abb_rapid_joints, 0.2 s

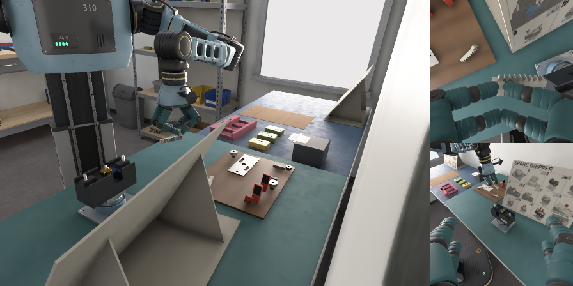R joints -32 50 59 127 -53 90 -137, 325 -301 352, 30 83 -48, 93 -37 -6, 112, tips 19 -66 131, 19 66 131, -19 66 131, -19 -66 131. L joints 59 45 -66 117 -112 97 -22, 425 141 164, 8 -3 -100, 4 -100 3, 2, tips 19 9 108, 19 -10 109, -19 -6 107, -19 5 107. Torso joints 797. Base. Camera 1032 -160 460, -74 52 -42, 56 83 4
T_ROB_R: MoveAbsJ [-32.1,50.3,59.4,126.9,-53.3,90.0,-136.8], vmax, fine, tool0;
T_ROB_R: g_MoveTo 111.7;
T_ROB_R: Set_thumb [18.6,-65.8,131.2];
T_ROB_R: Set_index [18.6,65.7,131.2];
T_ROB_R: Set_middle [-18.6,65.7,131.2];
T_ROB_R: Set_ring [-18.6,-65.7,131.2];
T_ROB_L: MoveAbsJ [59.3,44.8,-66.0,116.9,-112.0,97.3,-22.5], vmax, fine, tool0;
T_ROB_L: g_MoveTo 2.2;
T_ROB_L: Set_thumb [18.6,8.5,108.5];
T_ROB_L: Set_index [18.6,-9.9,108.5];
T_ROB_L: Set_middle [-18.6,-5.8,107.3];
T_ROB_L: Set_ring [-18.6,5.2,107.4];
Set_torso [797.2];
Set_base [0.0,0.0,0.0];

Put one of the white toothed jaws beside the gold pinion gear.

T_ROB_R: MoveAbsJ [-32.1,50.3,59.4,126.8,-53.3,90.0,-136.9], vmax, fine, tool0;
T_ROB_L: MoveAbsJ [59.5,32.2,-67.8,113.9,-113.4,100.4,-5.1], vmax, fine, tool0;
T_ROB_L: g_MoveTo 0.0;
T_ROB_L: Set_thumb [18.6,3.5,104.9];
T_ROB_L: Set_index [18.6,-0.9,102.7];
T_ROB_L: Set_middle [-18.6,-0.1,102.7];
T_ROB_L: Set_ring [-18.6,-1.6,102.4];
